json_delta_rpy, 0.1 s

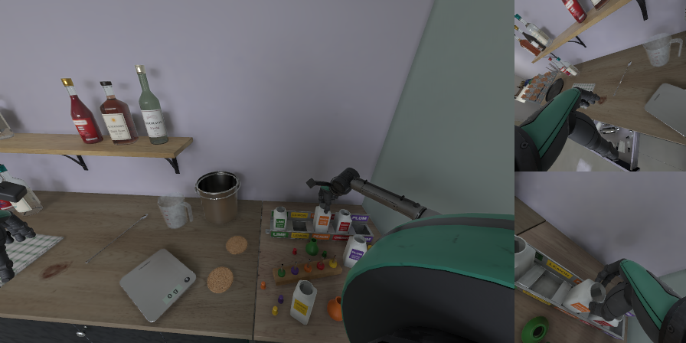R 393 -625 164, -2 -4 -100, 76 -65 1, 35, tips 15 19 124, 24 69 125, 6 69 126, -11 43 56, -22 42 51. L 571 207 321, 0 0 -100, -100 0 0, 96, tips 15 12 123, 21 -106 124, 4 -106 125, -13 -107 122, -28 -104 102. Base. Head -36 29. Camera 75 -53 655, 71 -51 -49, -58 -81 0

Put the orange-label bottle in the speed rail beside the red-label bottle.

{"right": {"grip": 0.21}}
